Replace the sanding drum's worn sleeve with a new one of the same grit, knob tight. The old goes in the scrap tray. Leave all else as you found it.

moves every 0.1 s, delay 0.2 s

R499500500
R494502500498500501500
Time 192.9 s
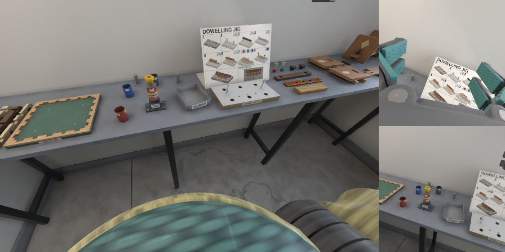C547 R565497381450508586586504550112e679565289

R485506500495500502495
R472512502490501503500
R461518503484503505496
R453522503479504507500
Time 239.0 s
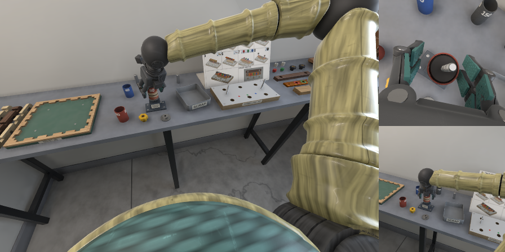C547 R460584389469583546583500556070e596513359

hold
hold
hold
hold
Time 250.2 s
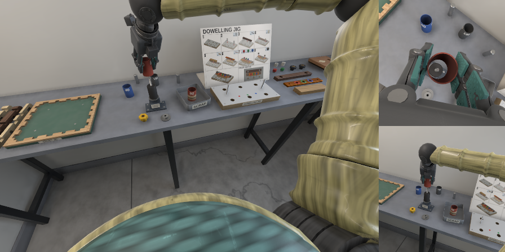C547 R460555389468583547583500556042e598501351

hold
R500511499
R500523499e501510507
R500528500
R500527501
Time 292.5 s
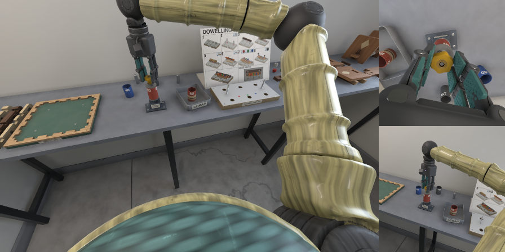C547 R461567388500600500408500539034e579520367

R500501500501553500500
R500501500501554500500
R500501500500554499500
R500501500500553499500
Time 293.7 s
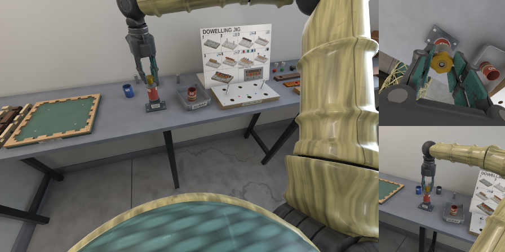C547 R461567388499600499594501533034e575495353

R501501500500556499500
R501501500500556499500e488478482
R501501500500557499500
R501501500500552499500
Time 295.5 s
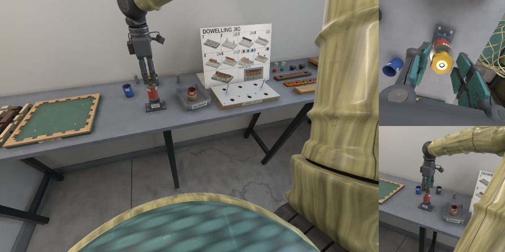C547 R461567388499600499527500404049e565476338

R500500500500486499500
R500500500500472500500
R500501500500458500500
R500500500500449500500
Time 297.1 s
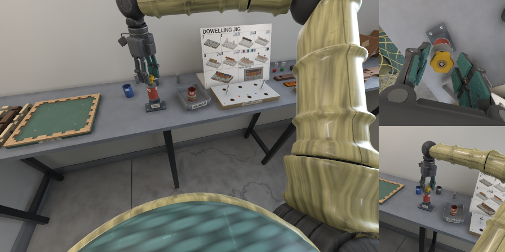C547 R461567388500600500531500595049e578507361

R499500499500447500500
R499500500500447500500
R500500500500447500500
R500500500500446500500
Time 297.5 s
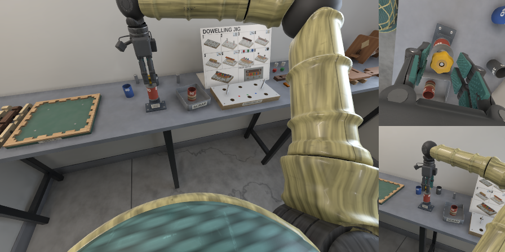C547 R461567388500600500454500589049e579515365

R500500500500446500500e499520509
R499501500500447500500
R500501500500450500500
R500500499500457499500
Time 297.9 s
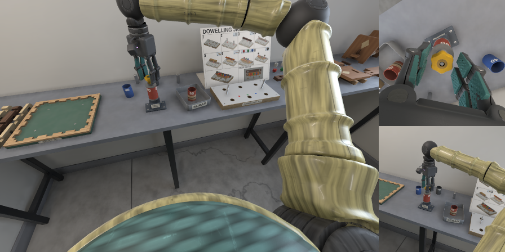C547 R461567388500600500404500528049e579524369

R500499499500469499500
R499500500500485500500
hold
hold
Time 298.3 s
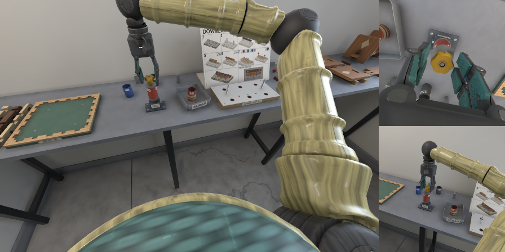C547 R461567388500600500403500474049e579527370

R499499499500501500475
hold
hold
hold
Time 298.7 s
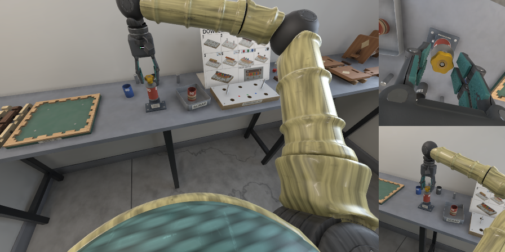C547 R461567388500600500404500473041e578527370

R500500500
hold
R500500500500507500500
R500500500500521500500
R500500500500536500500
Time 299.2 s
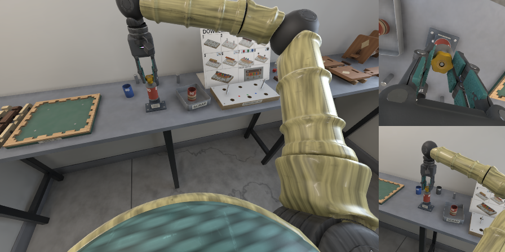C547 R461567388500600500403500474034e578526370

R500500500500546500500e500490496
R500500500500551500500
R500500500500552500500
R500500500500553500500
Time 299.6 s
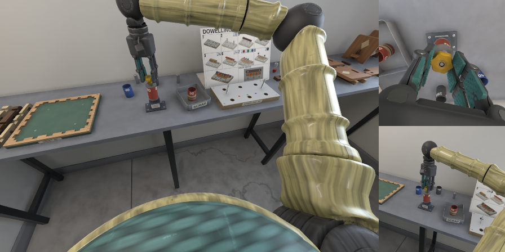C547 R461567388500600500405500530034e579522368

R500501500500553500500
R500501500500553500500
R500501500500553499500
R500501500500554499500e498483491
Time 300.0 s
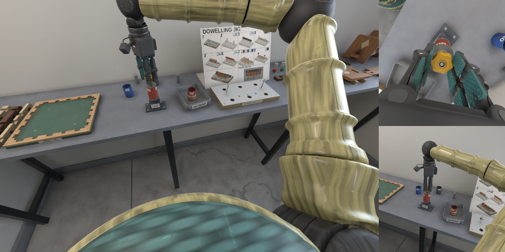C547 R461567388500600500453500589034e579514364

R500501500500553499500
R500501500500553499500
R500501500500553499500
R500501500500553499500
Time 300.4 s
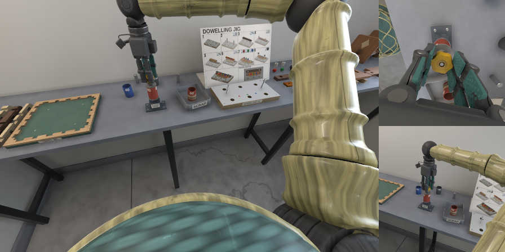C547 R461567388499600500531500595034e578506360

R500501500500554499500e494480489
R500501500500554499500
R500501500500554499500
R500501500500553499500
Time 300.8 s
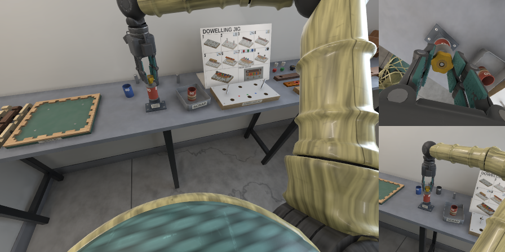C547 R461567388499600500589501545034e576497355

R500501500500553499500
R500501500500550499500
R500501500500546499500
R500501500500539499500
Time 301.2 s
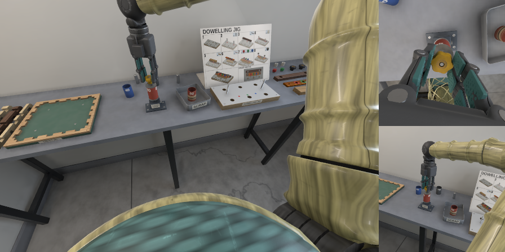C547 R461567388499600500595501468034e572487348

R501501500500534499500
R501501500500528499500e491490491
R501501500500525499500
R501501500500522499500
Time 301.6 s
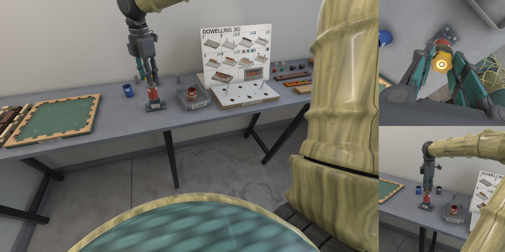C547 R461567388499600500564501423034e569481343

R500501500500519499500
R500501500500514499500
hold
hold
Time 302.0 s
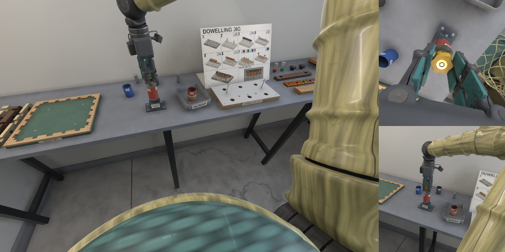C547 R461567388500600500541500409034e566478340

R500500500500500500500
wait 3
R500500500500500500526
hold
hold
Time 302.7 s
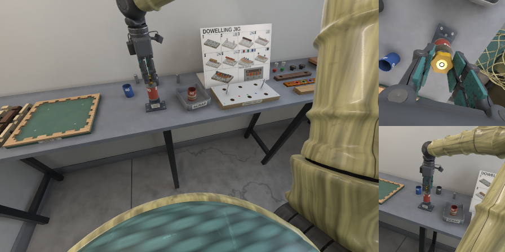C547 R461567388500600500539500408034e566477340

hold
hold
R500492500500502500500
R500483500500503500509
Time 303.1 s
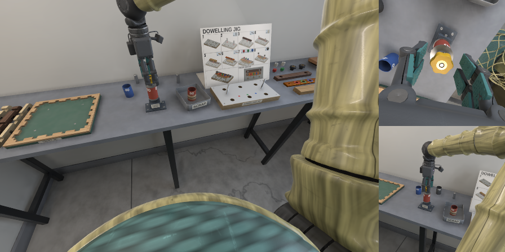C547 R461567388500600500539500408060e566477339

R501475498504501502500
R502471496509500506516
R507470490513500509500
R511471484515500510510
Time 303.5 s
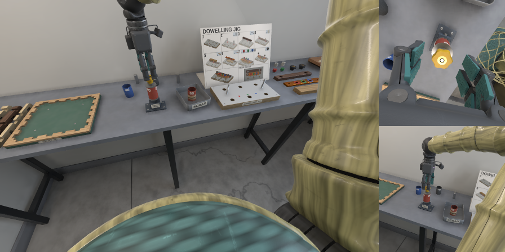C547 R461560387497600504537505407072e570473334

R516475476516500511500
R521478469516500511508
R526481463515500510500
R527485460514500509503
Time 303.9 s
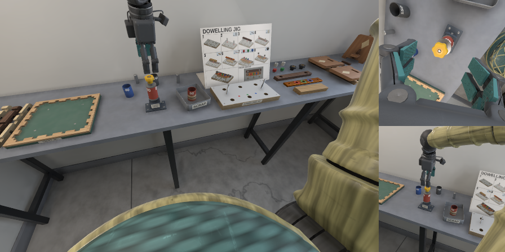C547 R467548380482595526534531411092e588465317

R523490465511500507500
R516494475507500505500e531503479
R509499487e521508496
R504501497500500501500e509505502
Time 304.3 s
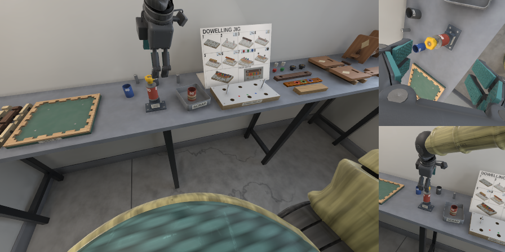C547 R477542364471585544528552419100e604462300

hold
R498499499
hold
hold
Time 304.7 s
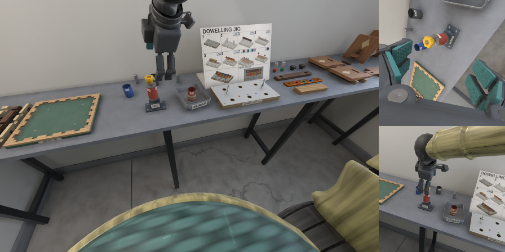C547 R479542362469584545527553420100e607463300

hold
hold
hold
hold
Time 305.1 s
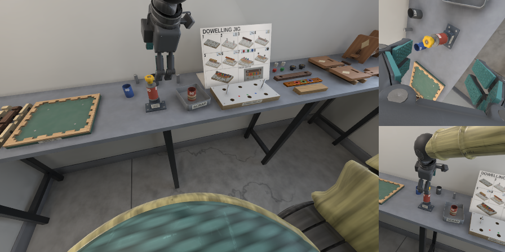C547 R479542362469584545527553420100e606463300

hold
hold
hold
hold
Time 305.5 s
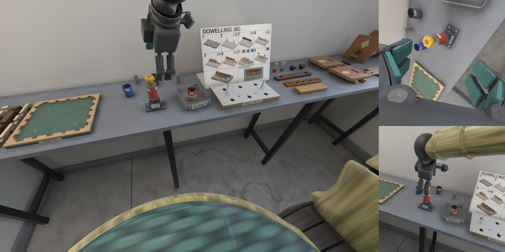C547 R479542362469584545527553420100e606463300

hold
hold
hold
hold
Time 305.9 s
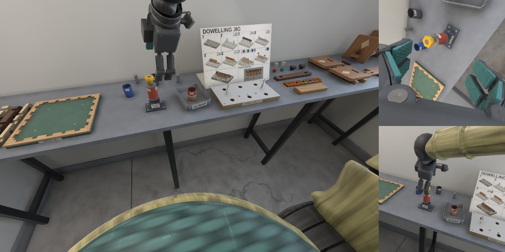C547 R479542362469584545527553420100e606463300

done
